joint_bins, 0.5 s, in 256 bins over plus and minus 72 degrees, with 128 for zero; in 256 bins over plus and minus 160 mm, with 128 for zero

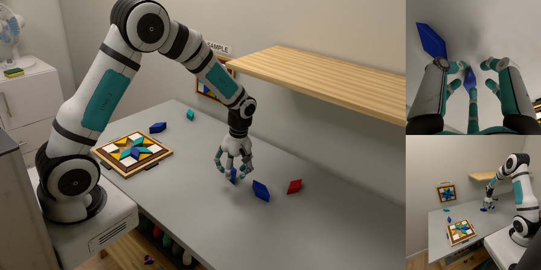R joints 13 27 108 1 45 -103, 556 -115 71, 0 1 -100, 2 100 1, 54, tips 0 -35 147, 33 -11 146, 20 28 147, -21 28 146, -33 -11 146. Torso joints 622. Base. Camera -145 -577 722, 64 56 -52, 68 -74 4

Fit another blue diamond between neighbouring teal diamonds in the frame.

141 141 106 128 136 113 86 128 128 128 128 128 128 128 128 128 128 128 128 128 128 128 128 128 128 128
